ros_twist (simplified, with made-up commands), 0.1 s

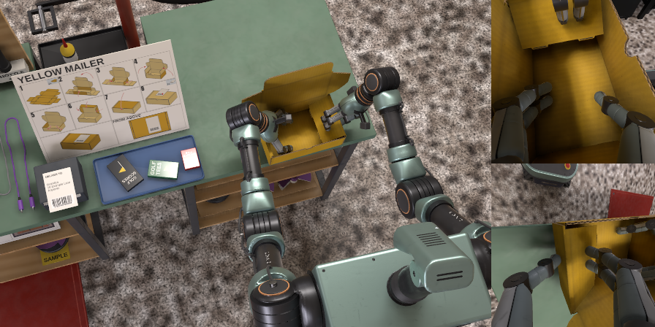R 594 -98 896, -3 39 -92, -8 92 39, 36, tips 0 -27 146, 12 26 147, -12 26 147. L 600 40 863, -1 -59 -80, -99 13 -9, 63, tips 0 41 145, 12 -39 146, -12 -39 147. Base. Camera -49 377 2583, 32 -11 -94, -22 -97 4

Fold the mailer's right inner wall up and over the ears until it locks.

right_twist: {linear: {x: -0.004, y: 0.006, z: -0.048}, angular: {x: -0.32, y: -0.01, z: 0.00}}
right_gripper: {position: 0.034}
right_thumb: {thumb_x: 0.000, thumb_y: 0.000, thumb_z: 0.000}
right_index: {index_x: 0.000, index_y: 0.000, index_z: 0.000}
right_middle: {middle_x: 0.000, middle_y: 0.000, middle_z: 0.000}
left_twist: {linear: {x: -0.004, y: 0.000, z: 0.003}, angular: {x: 0.00, y: 0.00, z: 0.00}}
left_gripper: {position: 0.075}
left_thumb: {thumb_x: 0.000, thumb_y: 0.000, thumb_z: 0.000}
left_index: {index_x: 0.000, index_y: 0.000, index_z: 0.000}
left_middle: {middle_x: 0.000, middle_y: 0.000, middle_z: 0.000}
cmd_vel: {linear: {x: 0.000, y: 0.000}, angular: {z: 0.00}}
